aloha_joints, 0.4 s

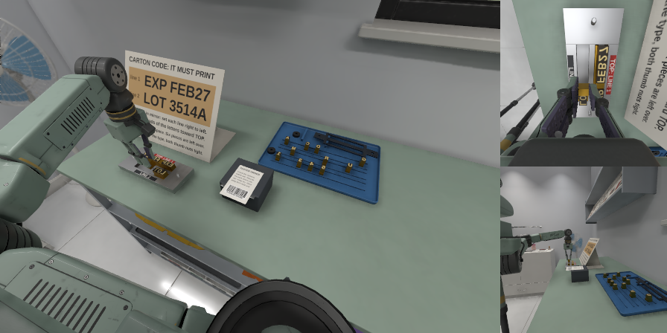R joints -101 102 83 85 78 98 111, 527 475 900, 0 0 -100, 99 -10 0, 17. Torso joints 589. Base. Head 21 46. Camera 231 28 1319, 64 24 -73, 35 -94 0
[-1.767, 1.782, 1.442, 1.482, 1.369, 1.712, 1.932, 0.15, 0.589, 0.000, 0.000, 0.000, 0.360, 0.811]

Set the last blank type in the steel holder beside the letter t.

[-1.773, 1.772, 1.451, 1.498, 1.379, 1.700, 1.925, 0.10, 0.589, 0.000, 0.000, 0.000, 0.360, 0.811]
